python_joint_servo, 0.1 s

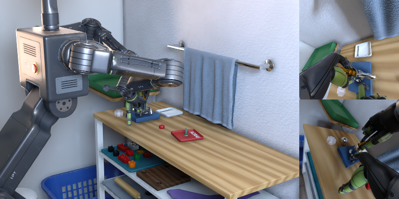R joints 78 27 -112 119 -159 60 -95, 399 9 33, 8 5 -100, 84 53 9, 93, tips 15 -7 124, 24 101 125, 6 101 125, -10 40 66, -22 39 60. L joints 96 17 -114 104 57 -86 122, 489 64 102, 0 1 -100, -88 -48 -1, 21, tips 16 -28 124, 23 -63 125, 6 -65 125, -10 -40 59, -21 -40 54. Torso joints 378. Base. Camera -691 -1605 681, 57 78 -28, 81 -59 0
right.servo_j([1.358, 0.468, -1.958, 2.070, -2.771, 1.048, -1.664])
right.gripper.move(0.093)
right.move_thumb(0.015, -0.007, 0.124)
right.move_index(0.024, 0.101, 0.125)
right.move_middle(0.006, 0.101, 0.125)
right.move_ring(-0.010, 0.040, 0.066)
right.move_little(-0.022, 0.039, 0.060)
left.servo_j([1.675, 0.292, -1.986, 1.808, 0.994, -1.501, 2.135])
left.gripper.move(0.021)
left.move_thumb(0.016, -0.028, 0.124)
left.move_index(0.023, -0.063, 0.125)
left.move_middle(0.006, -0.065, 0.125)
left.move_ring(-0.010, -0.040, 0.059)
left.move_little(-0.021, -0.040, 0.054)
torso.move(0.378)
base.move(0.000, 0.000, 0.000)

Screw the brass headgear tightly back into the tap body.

right.servo_j([1.353, 0.457, -1.971, 2.040, -2.723, 1.029, -1.681])
right.gripper.move(0.078)
right.move_middle(0.005, 0.092, 0.128)
right.move_ring(-0.010, 0.040, 0.065)
right.move_little(-0.021, 0.039, 0.060)
left.servo_j([1.719, 0.435, -2.054, 1.918, 0.847, -1.175, 1.761])
left.gripper.move(0.006)
left.move_thumb(0.017, -0.049, 0.117)
left.move_index(0.022, -0.054, 0.122)
left.move_middle(0.005, -0.056, 0.122)
left.move_ring(-0.010, -0.041, 0.057)
left.move_little(-0.021, -0.041, 0.053)
torso.move(0.379)
